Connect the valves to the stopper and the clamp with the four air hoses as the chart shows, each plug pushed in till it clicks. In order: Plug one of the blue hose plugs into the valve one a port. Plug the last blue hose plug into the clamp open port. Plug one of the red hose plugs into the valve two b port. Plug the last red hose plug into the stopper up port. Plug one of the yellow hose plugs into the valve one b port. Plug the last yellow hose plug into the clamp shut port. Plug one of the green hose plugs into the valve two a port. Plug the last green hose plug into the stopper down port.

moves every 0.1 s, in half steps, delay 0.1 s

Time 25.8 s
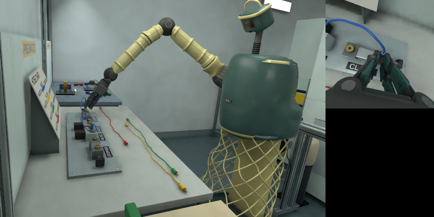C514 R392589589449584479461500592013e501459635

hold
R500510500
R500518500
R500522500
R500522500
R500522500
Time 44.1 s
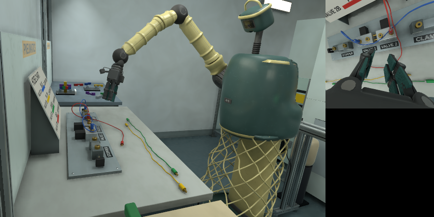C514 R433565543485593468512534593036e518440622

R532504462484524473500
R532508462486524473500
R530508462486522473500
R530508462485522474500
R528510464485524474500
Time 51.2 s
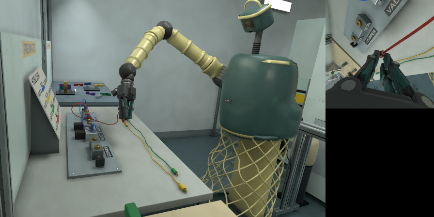C514 R462575502508584447562538569013e498465628

R516472487516476527500
R519476484516478527500
R520480480515478526500
R515482476515476526500
R505486475515476526500
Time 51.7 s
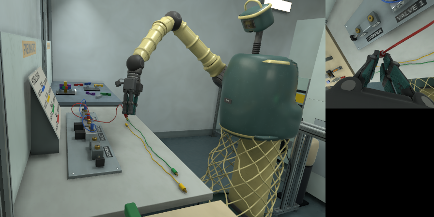C514 R466568498496591460535539585013e510452615

R494490474515476526500
R484496473516476527500
R475500476515476529500
R471504478514476527500
R470504483514478527500e519502453
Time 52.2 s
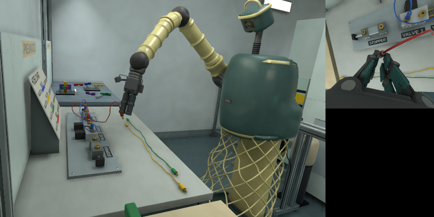C514 R462567492481594470506531595013e519447599

R469506484514478527500e520504454
R468506486514476527500e525502453
R469508487515476526500
R468506486515476526500
R466510487514476527500
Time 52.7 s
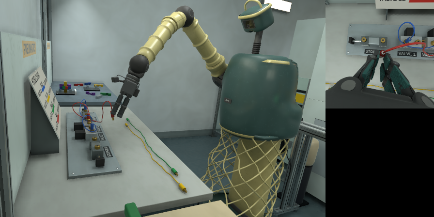C514 R453569487465591477479516596013e524448587

R463512484514476527500
R459516483513480524500
R450528478507488516500
R449540477502496507500
R462538486
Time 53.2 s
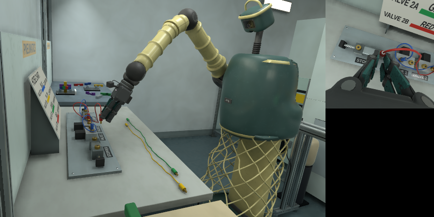C514 R442574483452585479461500592013e528454575

R482528493e484526491
R497514497499500502500
R500506500
hold
hold
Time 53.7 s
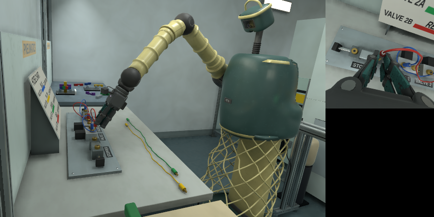C514 R438579481451585479461500592013e524460572

R500500500
hold
hold
R500510500
R500520500
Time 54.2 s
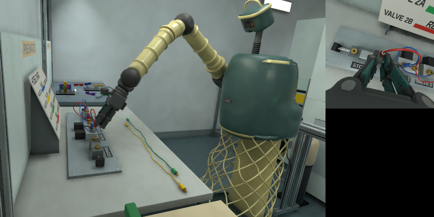C514 R438580481452585479461500592013e524461572

R500526500
R499526502
R500524500
R501520498
R500518500
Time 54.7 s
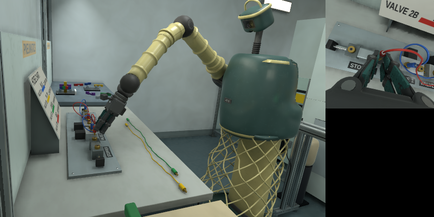C514 R438586481452585479461500592013e523464569

R500514500
R502512501
R502510501
R500510500
hold
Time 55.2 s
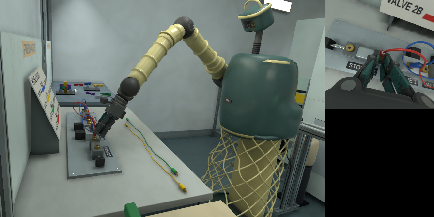C514 R438590481451585479461500592013e524466567

hold
hold
R500510500
R500516500
R500520500
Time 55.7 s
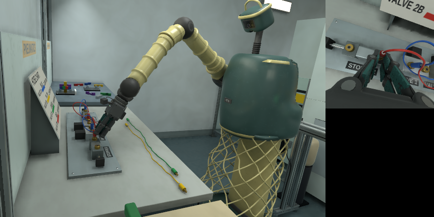C514 R438590481451585479461501592013e524466567

R500524500
R500524500
R500516500
R500508500e484508513
R500500500
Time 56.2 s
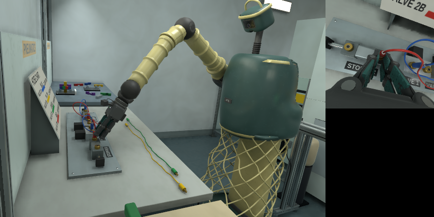C514 R438592481450584478461500592013e525467565

R500496500
R500494500
hold
hold
hold
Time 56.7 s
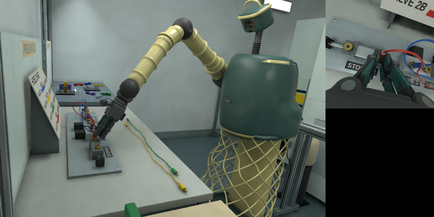C514 R438592481452585479461500592013e523467567

R500494500500500500522
hold
hold
hold
R503494503
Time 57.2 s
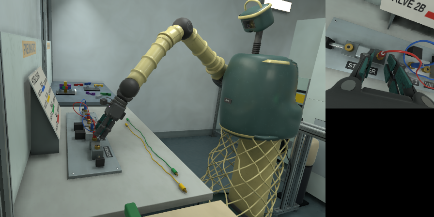C514 R438591481452585479461500592036e522467568

R509476505
R519452508
R531432513498502499500
R540426515497506492500
R544428516493514481500e487454571
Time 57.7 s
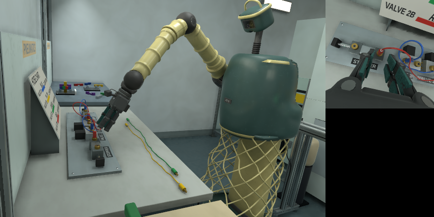C514 R443580483452585479462501592036e526459571

R546436513491520471500
R549444505490522468500
R557456488490522468500
R565468474489522470500
R565482464489522470500
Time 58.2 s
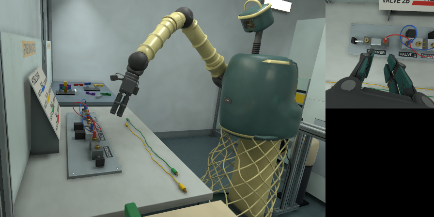C514 R456565484471593478482517597036e523450586

R563492459489522470500
R561500453489522467500
R561504450488522468500e474528499
R560508448488522468500
R558510450489520470500
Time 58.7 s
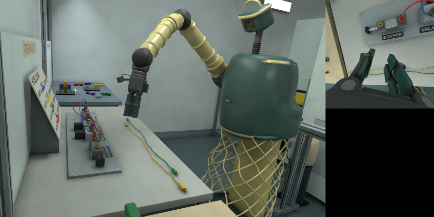C514 R473564472491596472509529595036e520453587

R557512449489520470500
R557512446488522468500
R555512447488522468500
R556512450489522470500e477536493
R557512449489522470500
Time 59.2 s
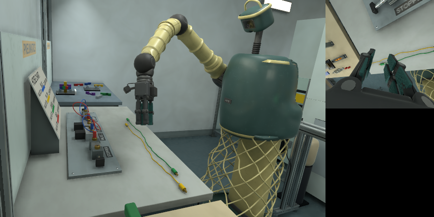C514 R488567458511592462536532588036e516461583

R555512447486522470500
R555510447486522470500
R556510450489522470500
R557512449489522470500
R555514447486522470500
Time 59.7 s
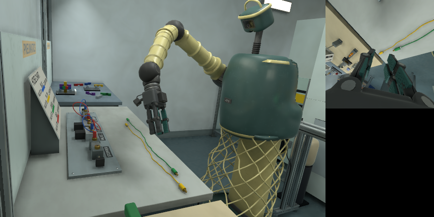C514 R503570444526582449561527575036e512469580

R555516447486522470500
R554518449486522470500
R553522450488522471500e477558491
R551528452489522470500
R549534455488522468500
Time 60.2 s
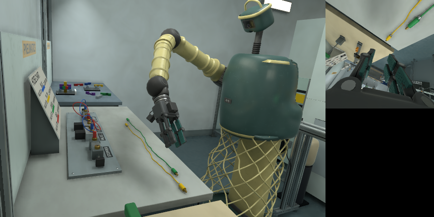C514 R517575431534568435580515558036e507481576

R543544458486522470500
R534556469490520475500
R522570480491514482500
R513564490495508490500
R505546497
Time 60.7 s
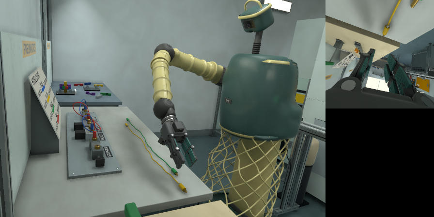C514 R526589422536554424590500543036e501502574

R501524498
R503512500
R500506500
hold
hold
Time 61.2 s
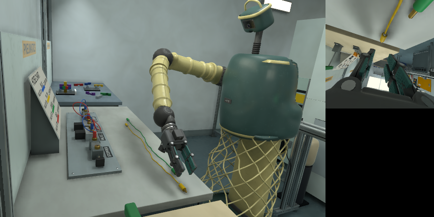C514 R526594422536553423590500543036e500509573

R502500501
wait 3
R497514497
R494528495
R494542495
R495548496
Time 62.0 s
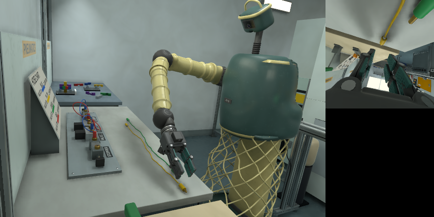C514 R526597421536553423590500543036e500511572

R498540499498502499500
R497526500
R499514502500500500500
hold
R503502500
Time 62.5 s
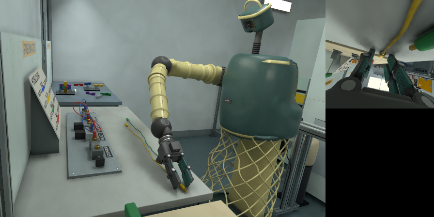C514 R525606421536553423591500542035e499520572

hold
hold
R503502500500500500464
hold
hold
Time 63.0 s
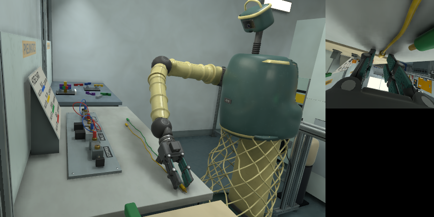C514 R525606421536553423591500542024e499519572

hold
R498492499
R500474500
R500450500502498501500e503458505
R499426502502496504500
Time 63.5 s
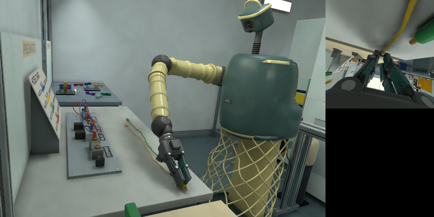C514 R525603421536553423591500542013e499518572

R494414510505492512500
R488410524509486521500
R479416543512480526500
R469426558512478529500
R460444571512478529500e519408537
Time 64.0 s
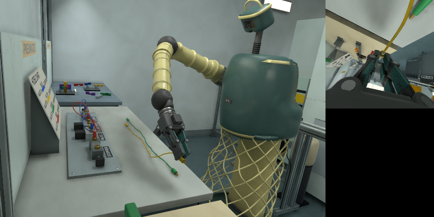C514 R521580428535563431584511553013e504492574

R454460579512478529500e512424544
R451474585512476529500e511432543
R449482588512476529500
R450490589512478529500
R449494591512478529500
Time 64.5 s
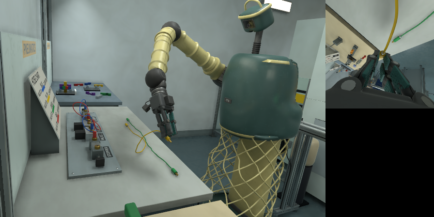C514 R509571450528578444566526570013e508471585

R449494591512478529500
R449494591514478530500e516450540
R450494589514478530500
R449494591512478529500
R449492591512478529500
